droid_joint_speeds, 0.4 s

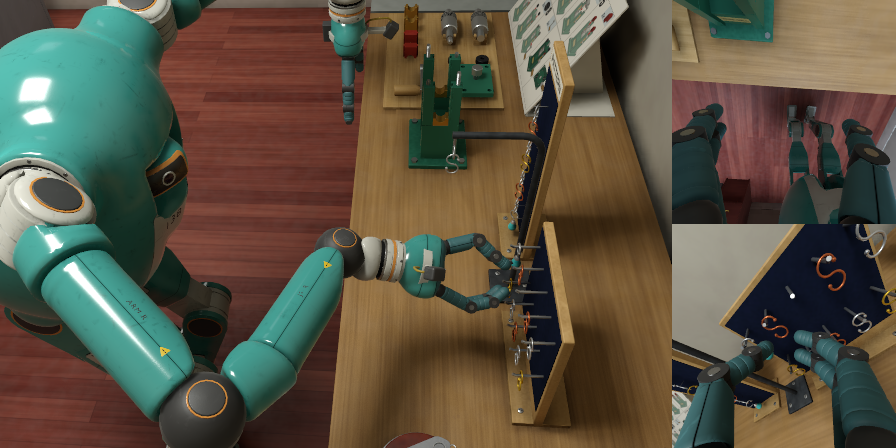R joints 78 62 -65 114 -2 -66 -137, 665 -175 174, 97 4 -26, -15 -74 -66, 22, tips 0 -20 146, 12 19 146, -12 19 147. L joints 103 74 -57 117 -76 100 -21, 434 200 229, 0 0 -100, 0 -100 0, 126, tips 0 75 145, 12 -74 147, -12 -74 147. Torso joints 412. Base. Camera 514 -759 940, -9 66 -74, 100 7 -6

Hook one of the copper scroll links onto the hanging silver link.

[0.02, -0.15, 0.04, -0.12, -0.01, -0.17, 0.09, 0.82, 0.000, 0.000, 0.000, 0.000, 0.000, 0.000, 0.000, 0.000, 0.000, 0.00, 0.00, 0.00, 0.00, 0.00, 0.00, 0.00, 0.00, 0.000, 0.000, 0.000, 0.000, 0.000, 0.000, 0.000, 0.000, 0.000, 0.000, 0.000, 0.000, 0.000]
